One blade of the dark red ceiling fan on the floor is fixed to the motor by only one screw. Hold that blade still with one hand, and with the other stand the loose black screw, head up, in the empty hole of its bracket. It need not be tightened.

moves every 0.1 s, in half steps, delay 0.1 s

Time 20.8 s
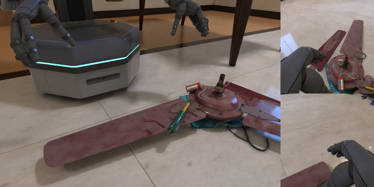C531 R450533353547587482461502408096t515488623i521606624m504606625r487607622l472604602e381511439 L544536414504588453400501493096t515512623i521394624m504394625r487393622l472396602e469508498

hold
Rt500499499i500502499
Rt500492497i500509496m500505498r500503499
Rt499485492i500517490m500514492r500509495l499505497
Rt501480487i500522485m500516489r500515490l499511492
Rt501484487m500514488r500516488l498517485
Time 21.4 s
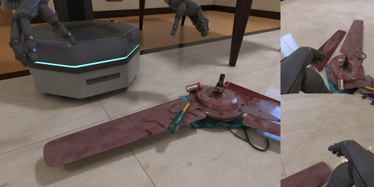C531 R450533353547587483461502408096t515480620i521612621m504612622r487610620l472606601e381511438 L544536414504588453400501493096t515512623i521394624m504394625r487393622l472396602e469508498

Rt500491492i500509491m500509492l499513488
Ri500504495m500508494r500508493
Rt500498498r500506495l499504495
Rl499503496
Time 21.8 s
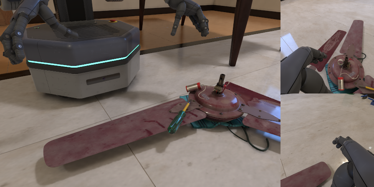C531 R450533353547587483461502408096t515464608i521629608m504628610r487627608l470622587e381511439 L544536414504588453400501493096t515512623i521394624m504394625r487393622l472396602e469508498

Lm500502500
Li498500500m500519499r500511501l500502501
Li496500500m500544485r500542494l502524507
Li495500500m502554462r502563467l506554496
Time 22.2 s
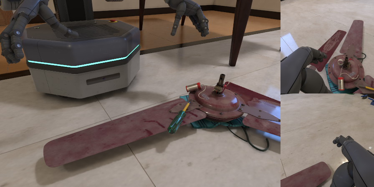C531 R450533353547587483461502408096t515463607i521630607m504631608r487631604l470623586e381511439 L544536414504588453400501493096t515512623i521394624m504400625r487396622l472396603e469508498

Lm502539457r503549448l507560468
Li498500500m502516471r502521458l505536455
Ll501510466
Lm500501494l500499485
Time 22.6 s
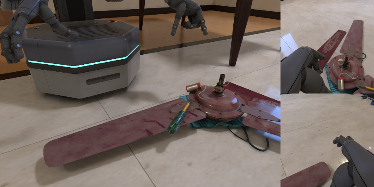C531 R450533353547587483461502408096t515463607i521630607m504631608r487631604l470623586e381511439 L544536414504588453400501493071t515512623i516396624m506456581r490460574l479462576e469508498

Rt500501500i500499501m500499501r500499501l501500500 Lt500499500i500501500m500500495r500499495
R500502500500498500500t500505505i500495505m500494505r500495504l502496505 L498500495499506497500t500491501i500509501r500499496l501499497
R499506497500496500500r500495504 L495504485499514493500t500486501i500512501
R500510496498494499500i500494505m500494505r500495504 L492508477499522487500t500485501i500515501l500500499
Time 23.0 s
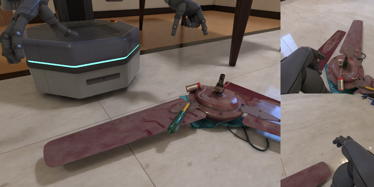C531 R450533353547587483462502408096t516465608i521628609m504629610r487629606l470622587e381511439 L544536414504588452400501494066t515509624i515399625m506456575r490460567l479461560e469508499

R500512494498492499500t500503503r500496504 L490510472498526484500t500487500i500514500
R499514493497492501500t500503501i500498501m500499500 L491508470499530482500t500487500i500513500
R499516493498492499500t500505502i500495502m500498500 L492510468499532482500t500487500i500512500
R501518492498490499500t499501500i500499500m500499500 L490510467497532481500t500488500i500512500
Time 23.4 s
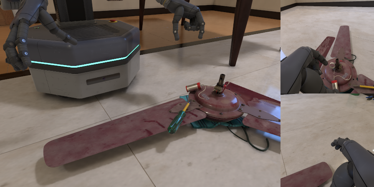C531 R450536352548587484467501406096t516470613i521622614m504623615r487623611l471619590e381511440 L542538408504587451402513514039t515491624i515417625m506456574r490460566l478461560e469507501

R501518492498488499500t500501501i500498501 L490510467497530481500t500490500i500512500
R501518492498488499500t500507504i500495502m500497501 L489510469499530482500t500491500i500510500
R501520492497488501500t500515507i500491504m500495502 L489510469499530482500t500492500i500505500
R500520489497488501500t500498499i500504499m500501501 L489512469497530481500t500497500i500503500
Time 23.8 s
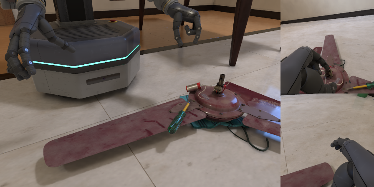C531 R451541350549586488475501403096t515474615i521618615m504621615r487623612l471619590e380510440 L540541400505586450410526536018t515477624i516432625m506457574r490460566l478461560e473507503

R500520489498488499500i500507497m500503499 L486512470497532481500t500501500
R499520491498488499500m500503499 L485512474500532480500t500494498i500508498m500500499r500500499l501500499
R501520492498488499500 L486512477500530480500t500499500i500501500m500500501r500500499l501500500
R502520490498488499500 L487512479498530480500t500494499i500505499m500500499l500500499
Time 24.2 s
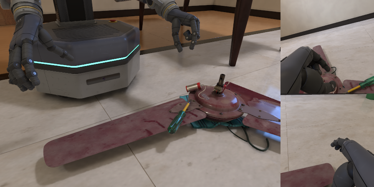C531 R451545348550586491484499401096t515473614i521621614m504622615r487623612l471619590e381511440 L537544394504585448426538556011t515473624i516436625m506457574r490460566l479461559e480508504

R500520489496490498500 L485512479497530481500t501490498i501509498m500500497r500500497l500500498
R499520491496490498500 L483512478497530481500t500501501i500497501m500500501r500500501l500500501
R499520491498488499500 L483512478498530480500i499493501m500500502
R499520491498488499500 L483514480498530480500t499506501m500500502r500500502
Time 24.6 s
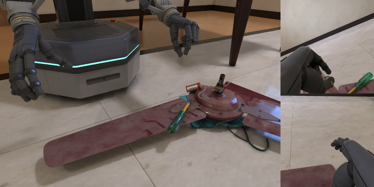C531 R451550346551586494493497400096t515472614i521622614m504622615r487623612l471619590e381511440 L534546389505584445447548570001t516466623i516442624m506457572r490460564l479461558e493507508

R499520491498488499500 L480514481498530480500
R499520491497488497500 L481514483500530480500
R502520490497488497500 L481514483500528480500
R502520490498490499500 L479514483499528478500
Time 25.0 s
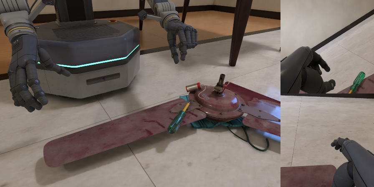C531 R451555344553585498502496400096t515472614i521622614m504622615r487623612l471619590e382511438 L531550384505583444473555579010t515471624i515435625m506456575r490460566l479461560e510504508

R499518491498490499500 L478514484499530478500
R499520491496488498500 L479514487498530480500
R500520489496488498500 L479514487498530480500
R500520489496488498500 L479516489499530478500
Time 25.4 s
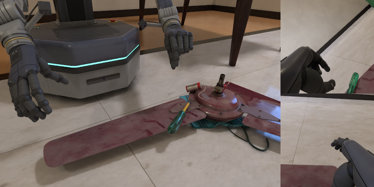C531 R451559342554584501511494401096t515472614i521622614m504622615r487623612l471619590e384512436 L526553381506581442500558581010t515471624i515435625m506456575r490460566l479461560e523500504

R499520491497488497500 L478516491499528478500
R499520491497488497500 L478514491498528480500
R499520491496490498500 L477514492499528478500
R499520491498490499500 L476516494499528478500
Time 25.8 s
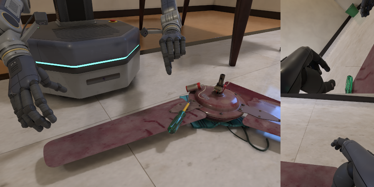C531 R452564340555583504520492402096t515472614i521622614m504622615r487623612l471619590e387513433 L522557378506580440527557578010t515471624i515435625m506456575r490460566l479461560e533496497

R502520490498488499500 L476518494500528478500
R501520492497488497500 L474518494500528478500e520492469
R501520492497488497500 L474516495499528478500e498508480
R501522492496490498500 L471516496499528478500e481520490
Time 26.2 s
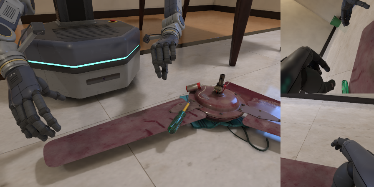C531 R452569338556582508528490405096t515472614i521622614m504622615r487623612l471619590e392514430 L516561376506579439553550569010t515471624i515435625m506456575r490460566l479461560e539494490

R504524495496490498500 L472518499499528478500e473526493
R507526499498492499500 L472518499499528478500e468528493
R510526498498494499500 L474520500499528476500e464528493
R509526499 L473520502499528476500e462526493
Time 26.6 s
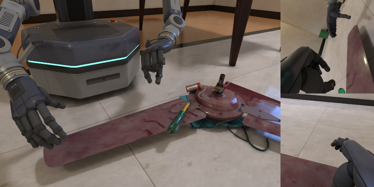C531 R453574337556582510535488407096t515472614i521622614m504622615r487623612l471619590e398515427 L510565376506577436573540555010t515471624i515435625m506456575r490460566l479461560e534499489

R508524501499498497500 L477520503499528476500e462526493
R508522501499496497500 L477526508500528474500e462524493
R508518501 L473534512500528474500e462522493
R507516503500498500500 L474542520499526476500e459522494
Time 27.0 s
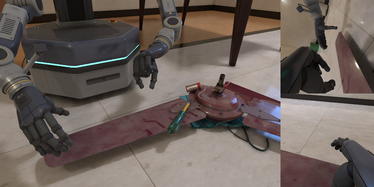C531 R455580337557581511538486408096t515472614i521622614m504622615r487623612l471619590e401515424 L505570376506576435589525537010t515471624i515435625m506457575r490460566l479461560e525505487

R507514503498498499500 L478550527500524478500e457520499
R506512500 L481546529501520483500e459516500
R504510500500498500500 L486534522499516487500e465512500
L492520514499510491500e478508500
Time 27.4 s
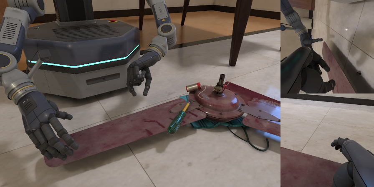C531 R457583337558581512539486409096t515472614i521622614m504622615r487623612l471619590e403515422 L500580381507574434597510521010t515471624i515435625m506456575r490460566l479461560e515509486

Le492504499
R499500502
hold
hold
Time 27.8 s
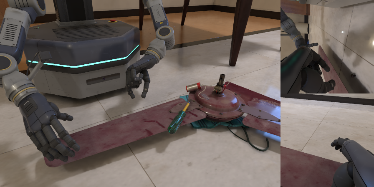C531 R457584337557581512539486409096t515472614i521622614m504622615r487623612l471619590e404515422 L499582383507574433599506516010t515471624i515435625m506456575r490460566l479461560e512510486

Le486504498
Le462512497
Le446516494
Le443514491
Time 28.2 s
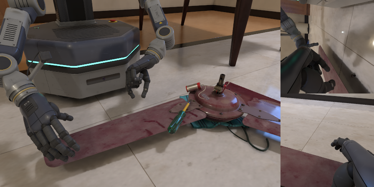C531 R457584337557581512539486409096t515472614i521622614m504622615r487623612l471619590e404515422 L499582383507574433599506516010t515471624i515435625m506457575r490460566l479461560e509511486

R500498500 Le443512487
Le442510482
Le446506479
Le453504478
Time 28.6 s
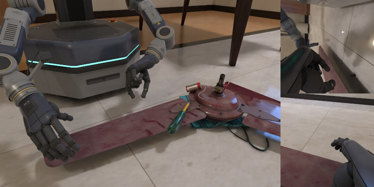C531 R457584337557581512540486409096t515472614i521622614m504622615r487623612l471619590e404515422 L499582383507574433599506516010t515471624i515435625m506457575r490460566l479461560e496514483

Le466502483
hold
hold
Le490500493
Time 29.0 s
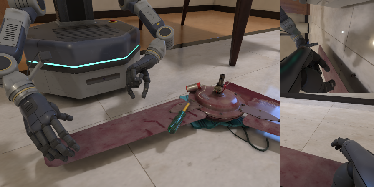C531 R457584337557581512539486409096t515472614i521622614m504622615r487623612l471619590e404515422 L499582383507574433598506516010t515471624i515435625m506457575r490460566l479461560e489515480

hold
hold
hold
hold
hold
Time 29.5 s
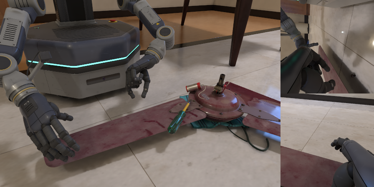C531 R457584337557581512539486409096t515472614i521622614m504622615r487623612l471619590e404514422 L499582383507574433599506516010t515471624i515435625m506457575r490460566l479461560e488515479

R508510501t500505503i500496504m500495504r500495503l501496504 L501524498e490502478
R516522504 L502548494
R517526505t500503502i500499500m501500500r500496503l500496503 L507564490
R518526503t500504501i500497500m500500499 L505564487
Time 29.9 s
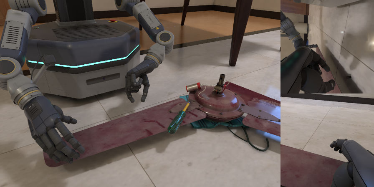C531 R459587338557581512540486409096t515476616i521619617m504618618r487619614l472616594e405515421 L499588383506574433598506516010t515471624i515435625m506457575r490460566l479461560e486515476

R520524504t500499500i500498501m500499501 L501548487
R519524506t500498499i500499501m500499501 L502536486
R517522505t500501500i500497502m500498501 L503526484
R514516504t500502501i500496503m500495503r500496503l500498503 L502516486
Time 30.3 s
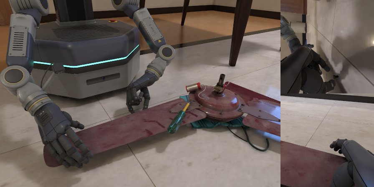C531 R464593339557581512540486409096t515476616i521617617m504618618r487618615l472614594e409514418 L499599379506574433599506516010t515471624i515435625m506456575r490460566l479461560e485514462

R506508500t500504503r500495503 L502512490
Ri500496503m500496503r500494503l500496504 L501510492
Rt500503502i500494503m500496503r500494503l500495503 L500506494
Rt500502501i500494504m500495503r500495503l501500500
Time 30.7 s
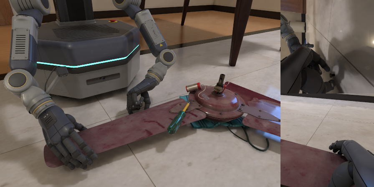C531 R465595339557581512540486409096t515480619i521612621m504613622r488612619l471611597e410514416 L499602377507574433598506516010t515471624i515435625m506456575r490460566l479461560e487513455

Rt500505503i500495503m500495503r500496502l500502498
Rt500505503i500495502m500495502r500495501
Rt500506503i500495502m500495501r500495501
Rt500501500i500501500m500495500r500494501
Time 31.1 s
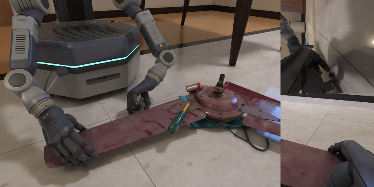C531 R465595339557581512540486409096t515483621i521606624m504606625r488606621l472612597e410514416 L499602377507574433599506516010t515471624i515435625m506457575r490460566l479461560e487512455

Rm500495500r500499500 L500498500
R502498501m500495500
Rt500509504i500498501m500500501r500499500l500499502 L499498502
Rt500512504i500496501m500500501r500497501 Lt500497500i500502500
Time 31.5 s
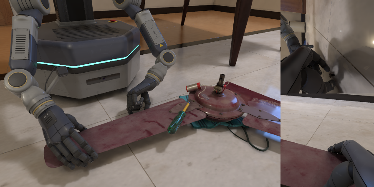C531 R465595339557581512540486409096t515483621i521606624m504602625r488604621l472612596e410514416 L499602377507574433598506516010t515471624i515435625m506456575r490460566l479461560e487512455

Rt500515504i500494502m500497500r500496501 Lt500495500i500504500
Rt500514504i500493502m500494500
Rm500495500 Lt500496500i500504500
Rr500495501 Lt500497500i500504500
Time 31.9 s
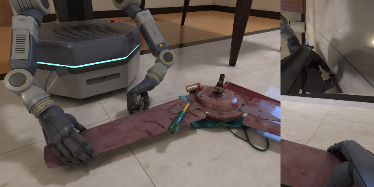C531 R465595339557581512540486409096t515486622i521605624m504602625r488604621l472611597e410514416 L499602377507574433598506516004t515467624i515438625m506457574r490460566l479461560e487512455

Rt501514504r500496501 Lt500497500i500504500
Lt500497500i501504500
Lt500498500i500503500
Lt500497499i500503499m500500499r500500499l500500499
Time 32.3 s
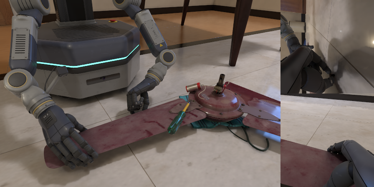C531 R465595339557581513540486409096t515485622i521605624m504602625r487603621l472611598e410514416 L499602377507574433598506516000t515465624i516442626m506457574r490460566l479461560e487512455

Lm500500497r500500497l500500497
Lt501495499i501505499l501500497
Li501505499m500500497r500500497
Lm500500497r500499498l500499498
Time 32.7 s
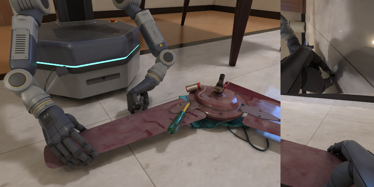C531 R465595339557581513540486409096t515485622i521605624m504602625r487603621l472611598e410514416 L499602377507574433598506516000t515464624i516443626m506457572r490460564l479461557e487512455

Lm500500497r500499498
hold
hold
Rt500513504i499494502m501496501 Le495498491
Le489494485
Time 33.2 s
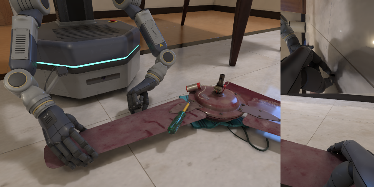C531 R465595339557581513540486409096t515485622i521605624m504602625r487603621l472611598e410514416 L499602377507574433598506516000t515464625i516443626m506456569r490459561l478460556e487512455

Le489492480
Le490492478
Le489492476
Le489490476
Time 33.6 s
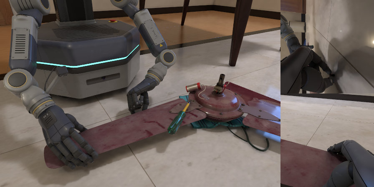C531 R465595339557581513540486409096t515484622i521605624m504603626r487603621l472611598e410514416 L499602377507574433598506516000t515464625i516443626m506456569r490459561l478460556e484511451

Le491490475
Le494488474
Le495488472
Le495486470
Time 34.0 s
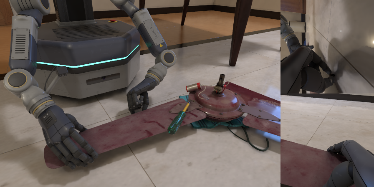C531 R465595339557581513540486409096t515485622i521605624m504603626r487603621l472611598e410514416 L499602377507574433598506516000t515464625i516443626m506456569r490459561l478460556e482509446

Le497486471
L500498500e500486474
L500494500
L499488502
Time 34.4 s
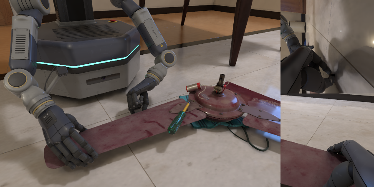C531 R465595339557581513540486409096t515485622i521605624m504603626r487603621l472611598e410514416 L499601377507574433598506516000t515464625i516443626m506456569r490459561l478460556e482506440

L496480509e473508523
L494472515e465512542
L491460520e458516558
L491446522500498500500e454516572
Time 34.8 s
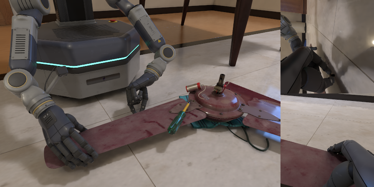C531 R465595339557581513540486409096t515485622i521605624m504603626r487603621l472611598e410513416 L498597379507574433599506516000t515464625i516443626m506456569r490459561l478460556e476507444

L500428515500490500500
Rt501512504i498494502m502496500r500496501 L513418505500480500500e452498551
L528440495499470502500e464494524
L543470486499464502500
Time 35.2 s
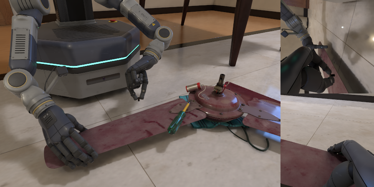C531 R465595339557581513540486409096t515484621i520605624m504603626r487603621l472611598e410514416 L500581382514575435596505526000t515464625i516443626m506456569r490459561l478460556e466509457

L553488481500462500500
L557492478500462500500
L556492480500460500500
L553492483498462499500
